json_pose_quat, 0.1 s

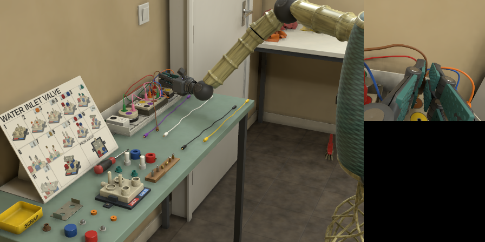R 1028 -429 97, 96 -28 0, -28 -96 0, 10. Base. Camera -23 1583 906, 39 -82 -41, -90 -43 0
{"arm": {"position": [1.028, -0.429, 0.097], "rotation": [0.100, 0.700, -0.098, 0.700], "gripper": 0.010}, "base": [0.000, 0.000, 0.000]}

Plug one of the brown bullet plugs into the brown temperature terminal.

{"arm": {"gripper": 0.000}}
